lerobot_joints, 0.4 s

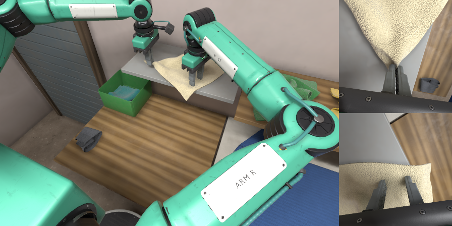R joints 102 36 -87 89 -85 98 -19, 652 -196 378, 8 -3 -100, -95 31 -9, 36. L joints 115 12 -106 74 112 -84 -32, 665 4 396, 9 -1 -100, -100 1 -10, 3. Torso joints 689. Base. Camera 119 -328 808, 60 27 -75, 41 -91 -1
{"right_j1.pos": 102.2, "right_j2.pos": 36.2, "right_j3.pos": -87.3, "right_j4.pos": 88.8, "right_j5.pos": -85.5, "right_j6.pos": 98.5, "right_j7.pos": -19.0, "right_grip.pos": 33, "left_j1.pos": 115.3, "left_j2.pos": 11.8, "left_j3.pos": -105.7, "left_j4.pos": 74.3, "left_j5.pos": 111.9, "left_j6.pos": -84.1, "left_j7.pos": -31.9, "left_grip.pos": 3, "t1.pos": 689.2, "forward.pos": 0.0, "left.pos": 0.0, "turn_left.pos": 0.0}

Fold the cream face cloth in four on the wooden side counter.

{"right_j1.pos": 102.1, "right_j2.pos": 35.8, "right_j3.pos": -87.6, "right_j4.pos": 88.3, "right_j5.pos": -86.1, "right_j6.pos": 98.2, "right_j7.pos": -20.3, "right_grip.pos": 33, "left_j1.pos": 115.2, "left_j2.pos": 11.8, "left_j3.pos": -105.7, "left_j4.pos": 74.1, "left_j5.pos": 112.0, "left_j6.pos": -84.1, "left_j7.pos": -31.9, "left_grip.pos": 1, "t1.pos": 689.1, "forward.pos": -0.2, "left.pos": -0.1, "turn_left.pos": 0.0}
